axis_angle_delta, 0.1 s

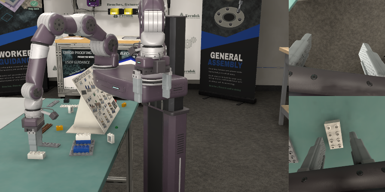R 445 -64 815, 1 0 -100, 60 80 1, 48. L 219 419 1089, 0 0 -100, -100 2 0, 94. Base. Camera 840 1291 1360, -54 -80 -25, -83 56 0

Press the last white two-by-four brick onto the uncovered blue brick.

right position: -0.1 -0.4 -1.1; rotation: -0.04 0.05 -1.00 1.3
left position: 0.0 0.0 0.0
base: 0.0 0.0 0.0
